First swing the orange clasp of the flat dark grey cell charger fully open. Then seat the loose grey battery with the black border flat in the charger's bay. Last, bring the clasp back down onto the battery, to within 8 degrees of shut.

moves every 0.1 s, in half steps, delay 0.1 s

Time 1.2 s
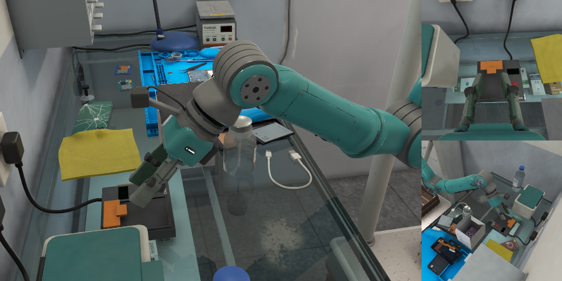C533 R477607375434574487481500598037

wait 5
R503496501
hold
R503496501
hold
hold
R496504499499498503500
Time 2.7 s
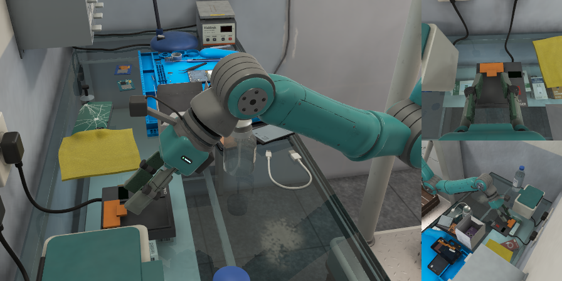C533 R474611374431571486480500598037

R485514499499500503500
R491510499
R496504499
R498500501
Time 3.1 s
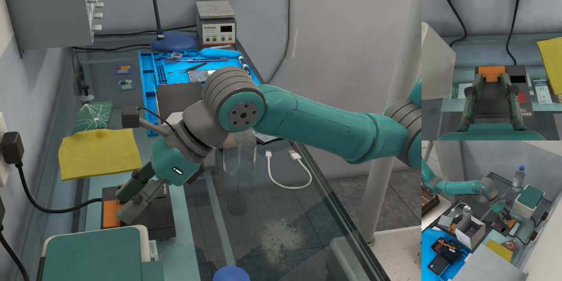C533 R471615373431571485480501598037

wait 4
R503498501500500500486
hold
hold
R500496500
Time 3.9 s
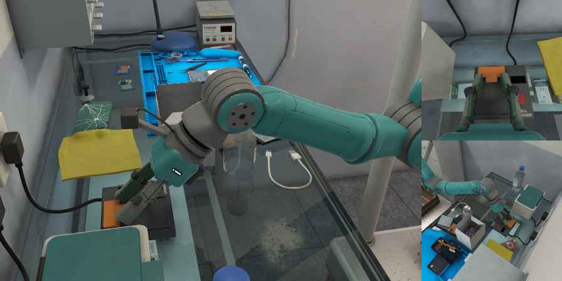C533 R471615373431571485480501598037

hold
hold
hold
hold
hold
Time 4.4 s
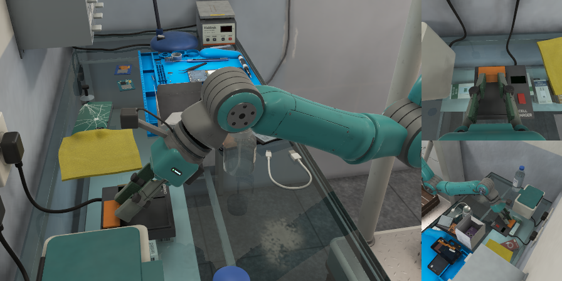C533 R471615373431571485480501598024

hold
R500496500
R500492500501500497500
R498486501503500495500
R496482499502500493500
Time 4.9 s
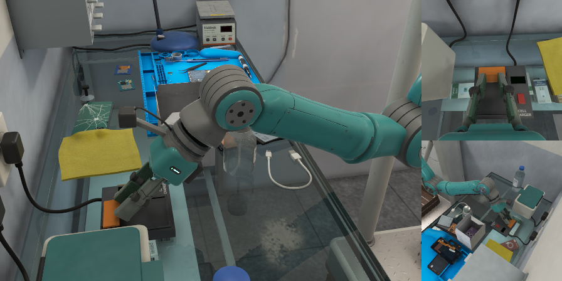C533 R470614373432572486480500598024

R493480498502500493500
R489478497501500491500
R484480497503500489500
R480482496503500489500
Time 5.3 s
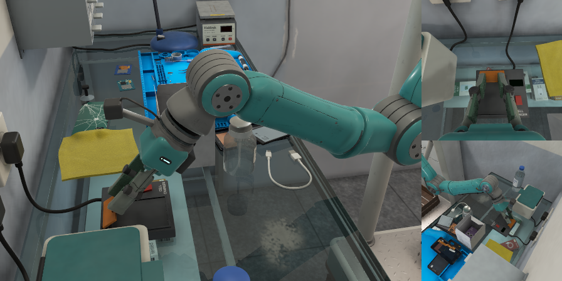C533 R468610373437576487480500598024

R480486496503500489500
R480490496503500489500
R480492496503500491500
R482496497501500491500
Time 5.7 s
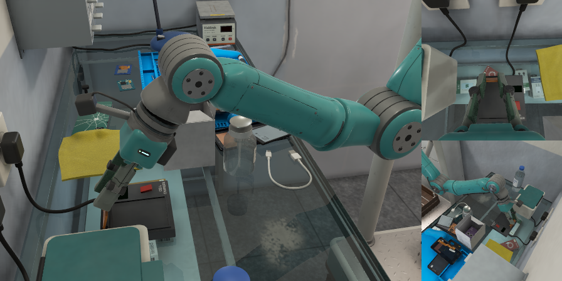C533 R463608372444582489480500598024

R487498498500500494500
R489498499501500496500
R493498498501500497500
R497498499
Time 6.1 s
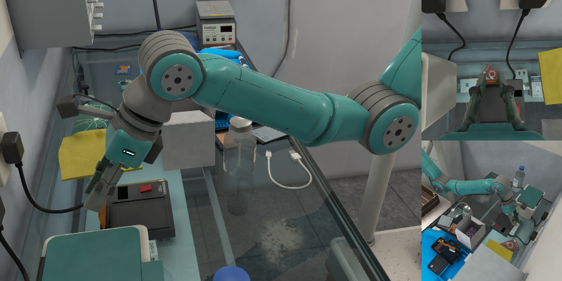C533 R460608371448585489480500598024

R500498500500500500500
hold
hold
R500498500500500500512
hold
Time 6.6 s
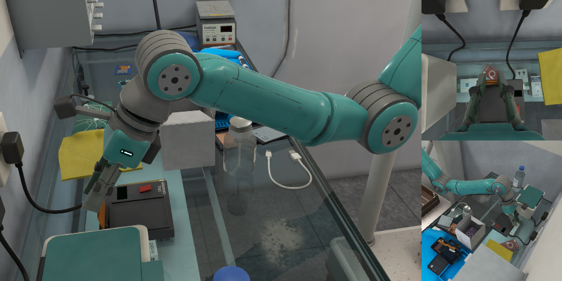C533 R459608371449585490480500598024

hold
hold
hold
hold
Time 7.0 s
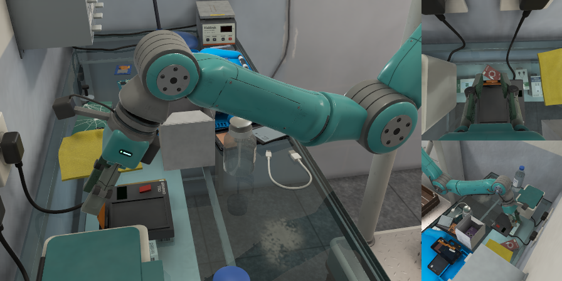C533 R459608371449585490480500598036

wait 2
R507482502500500500538
R513466506
R532450519499498503500
R550438536497496503500
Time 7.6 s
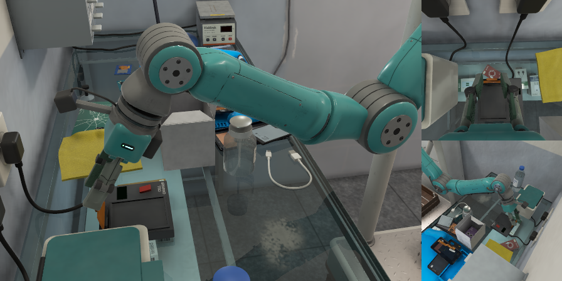C533 R460605371449585490480500598036

R562436547497494505500
R567438551497492505500
R573446556497490503500
R578454563497492503500
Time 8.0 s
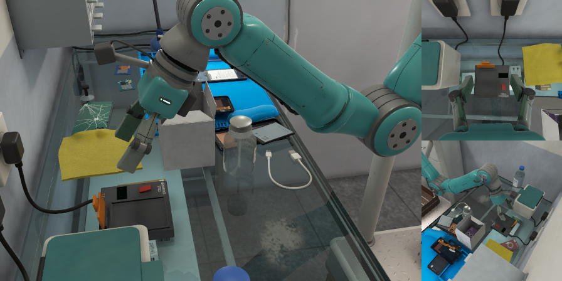C533 R473591381446583485475501597074

R581468566497492503500
R579480569496490501500
R580488571496490501500
R583494572496490501500
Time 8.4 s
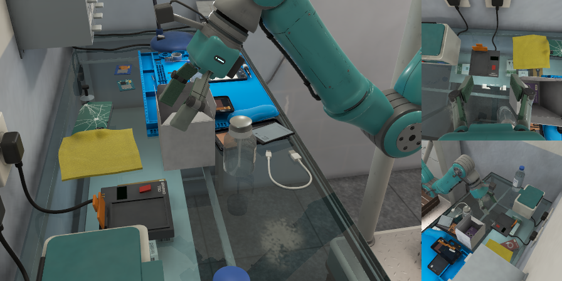C533 R491584395445581479469503595074

R583500572496490501500
R581506572496492499500
R576516572496492499500
R574528570496490499500
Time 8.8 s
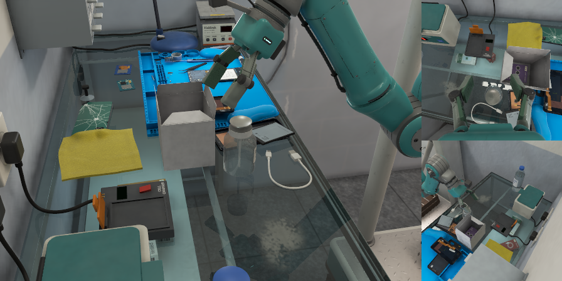C533 R508584411446579472462506592074

R569544570497492499500
R562556568497492499500
R555566564497492499500
R551572559497494497500
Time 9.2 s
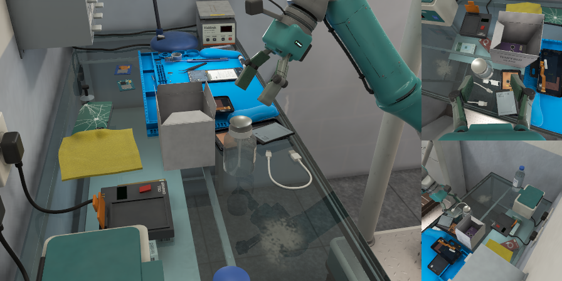C533 R523593426448578466455509589074

R545566553497496497500
R541556548497496499500
R531542536
R520528523500498500500
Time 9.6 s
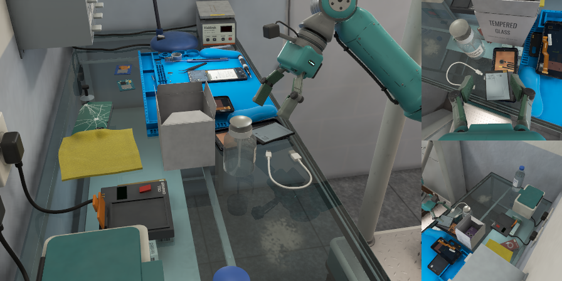C533 R533608438450578461452512587074

R511516513
R507510508501500497500
hold
R503498501500500500500
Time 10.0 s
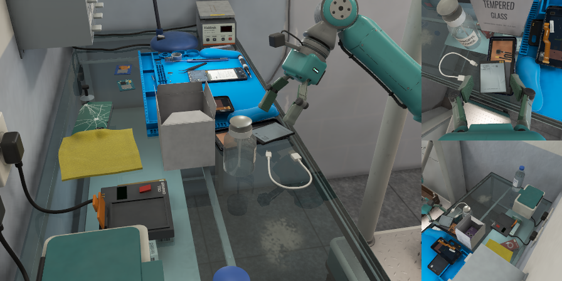C533 R536613442451578461451513586074

hold
hold
R502498499
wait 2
R494508494
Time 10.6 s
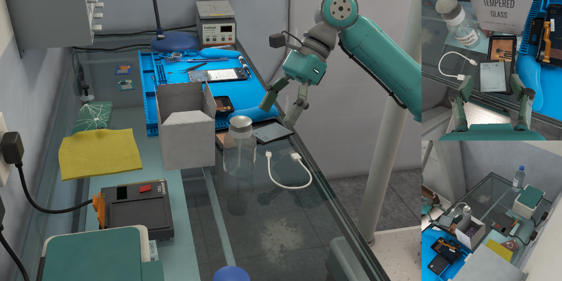C533 R536613442451578461451513586074

R484520489502498499500
R484522489
R486520490
R491516490
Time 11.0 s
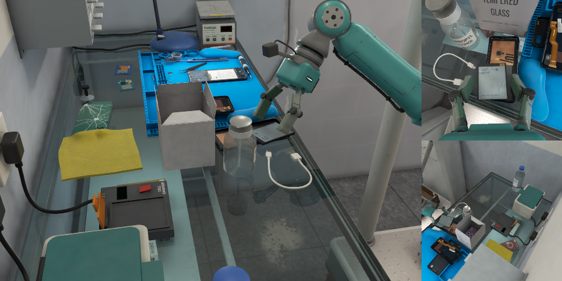C533 R533617440452579461450512586074

R494510494
hold
hold
R503498501
hold
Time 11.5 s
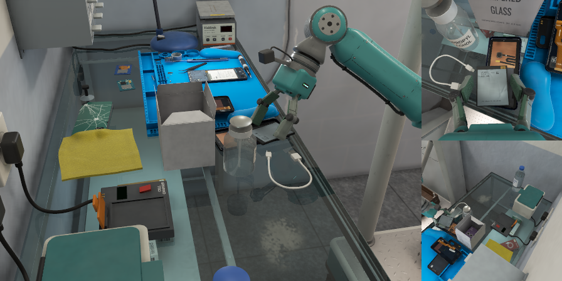C533 R532620439452579461450512586074

hold
R502498499500500500488
hold
hold
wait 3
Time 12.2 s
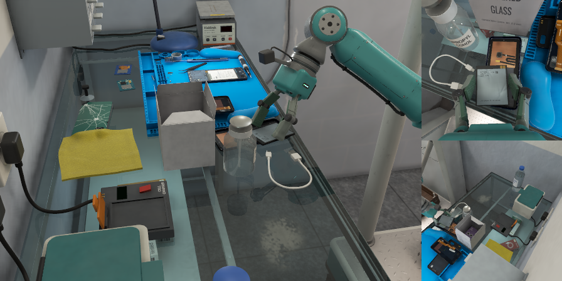C533 R532620439452579461450512586067

hold
R500498500500500500495
hold
hold
R503498501
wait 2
R502482499
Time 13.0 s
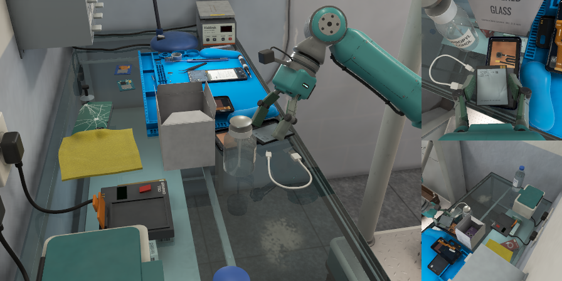C533 R532620439452579461450512586066

R502464499
R506440492
R506420481
R509406470500502500500
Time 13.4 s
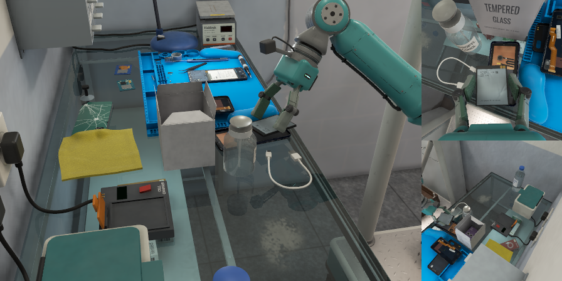C533 R532612438452579461450512586066

R510402459501502502500
R498410444501504502500
R481424430501508502500
R467446418503510501500
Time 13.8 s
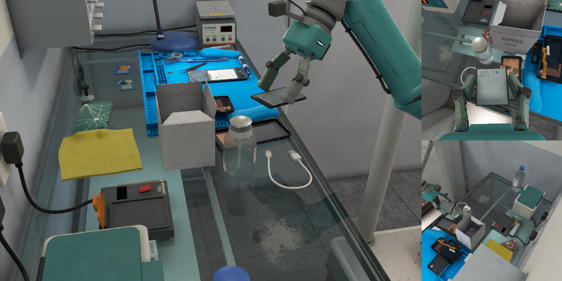C533 R533592429450579463452510587066

R456464411503510503500
R447480410503510503500
R443490409503512503500
R438500413503512503500
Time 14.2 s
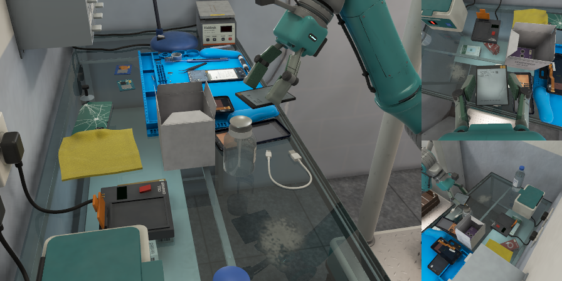C533 R523584409447579470460507591066

R432510421503512503500
R426524430503512503500
R424536436503512503500
R421546446503510503500
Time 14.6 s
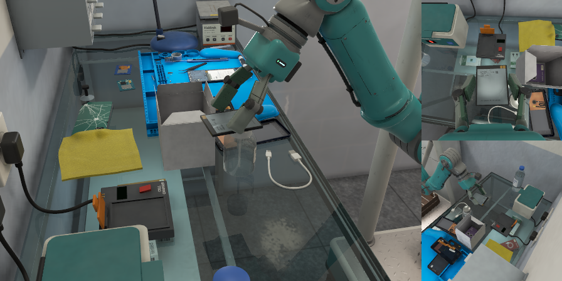C533 R508587391443579478469504595066

R419552453503510503500
R420554457503510503500
R424554462503508503500
R436554471501506502500
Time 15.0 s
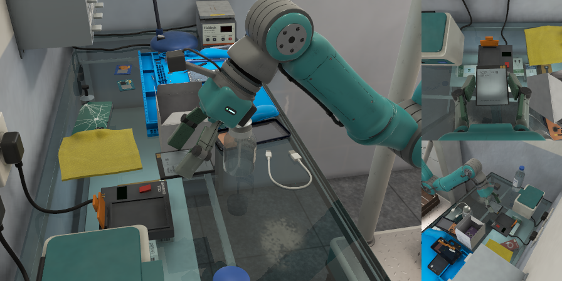C533 R490598379441579485477500597066

R448552483501504502500
R463542491
R476530497
R485518501
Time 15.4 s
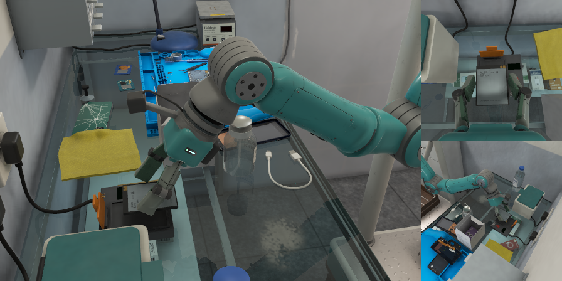C533 R478609374440579488480499598066

R492510501
R496504501
hold
hold
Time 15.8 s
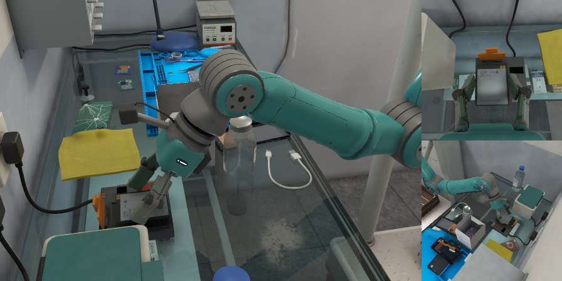C533 R475613374440579488480499598066

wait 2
R498504501
R492512501
R494512500
R498510501
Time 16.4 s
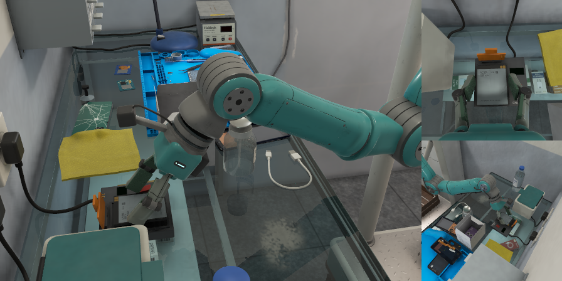C533 R474614374440579488480499598066

R501508502
R501506502
hold
hold
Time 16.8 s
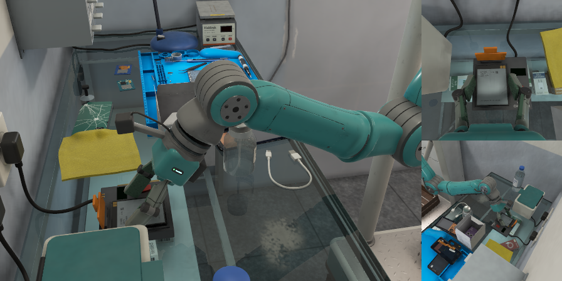C533 R473617374440579488480499598066

hold
hold
hold
R502498499500500500510
R502498499500500500508
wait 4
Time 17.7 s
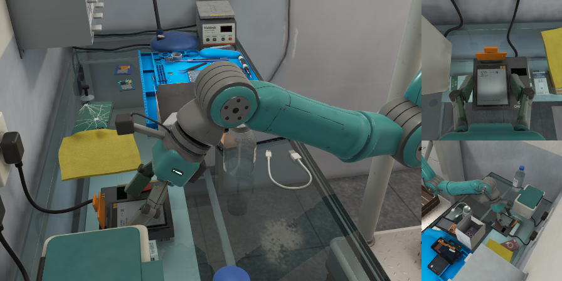C533 R473617374440579488480499598075

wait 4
R501490502
R501478502
R498470501501500497500
R496470499501500496500
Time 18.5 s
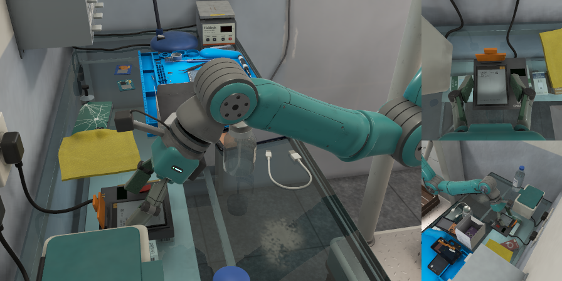C533 R473615374440579488480499598075

R496474499501500496500
R497480499
R498488501501500497500
hold
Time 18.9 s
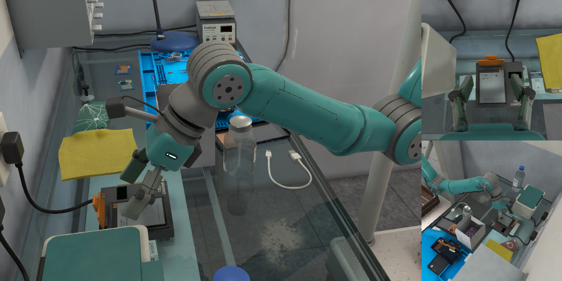C533 R472610374442581489480499598075

hold
hold
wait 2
R491492497499500498462
R475486495499500496500
